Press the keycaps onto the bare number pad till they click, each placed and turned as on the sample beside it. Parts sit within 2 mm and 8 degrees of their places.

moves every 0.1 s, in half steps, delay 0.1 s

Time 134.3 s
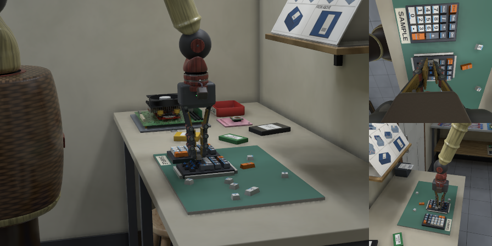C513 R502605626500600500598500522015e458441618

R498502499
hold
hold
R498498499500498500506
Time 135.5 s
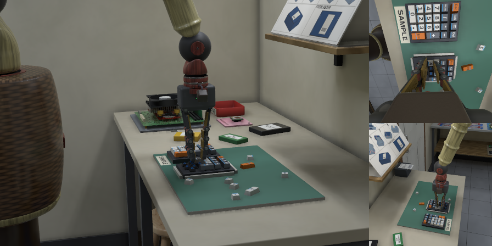C513 R502605626500600500597500522021e457441618

hold
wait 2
R499498497500500500479
hold
hold
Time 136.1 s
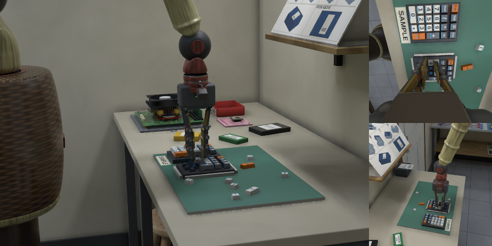C513 R502604626500600500597500522021e457441618

R498496499
hold
hold
hold
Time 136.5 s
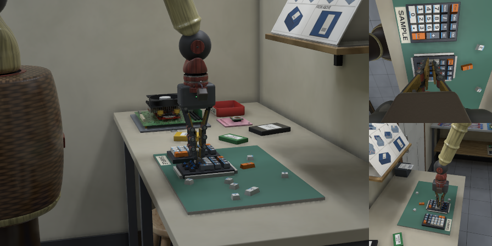C513 R502604626500600500597500522004e457441618

hold
hold
R498502499
R497508501
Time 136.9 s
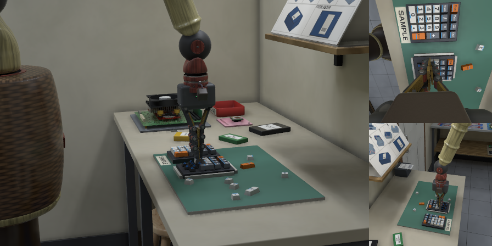C513 R502604626500600500597500522000e457441618

R497516501
R498518499
R498520499
R498526499
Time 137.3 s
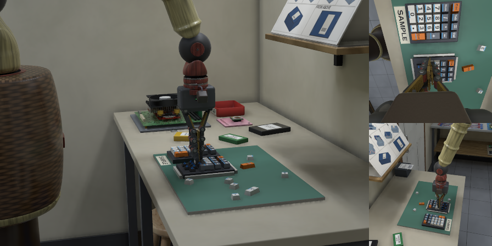C513 R502606626500600500597500522000e458442618

hold
hold
R498526499
hold
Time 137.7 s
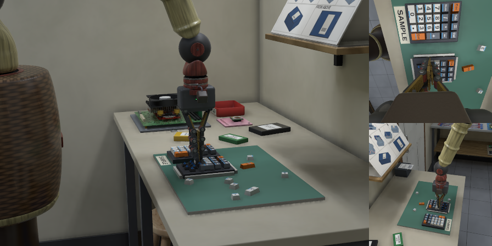C513 R502606626500600500597500522000e459443619

hold
R498514499501500498518
R498502499
R498486499
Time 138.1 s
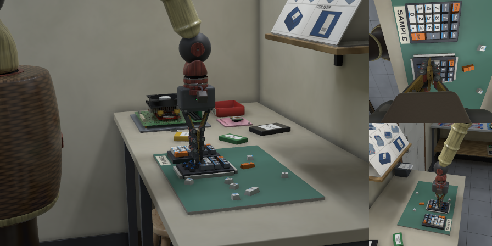C513 R502606626500600500597500522000e459443619

R501472496501504498500
R511472474500516500500
R525482445500532500500
R546494414500552500500
